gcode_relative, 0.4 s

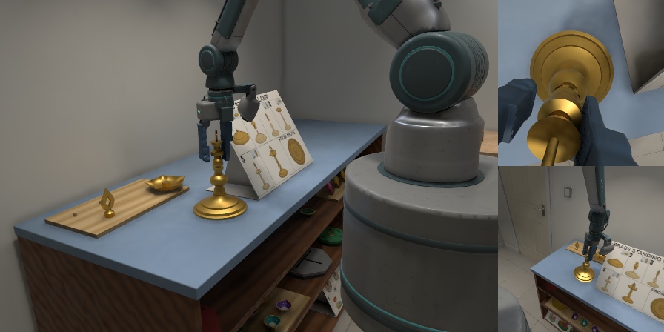R 558 -7 152, 0 0 -100, -37 -93 0, 42. Base. Camera -176 711 439, 64 -71 -30, -75 -66 -3

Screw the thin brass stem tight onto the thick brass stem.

G91 G1 X0.0 Y0.3 Z-0.1 A0.0 B0.0 C0.0 S28.0
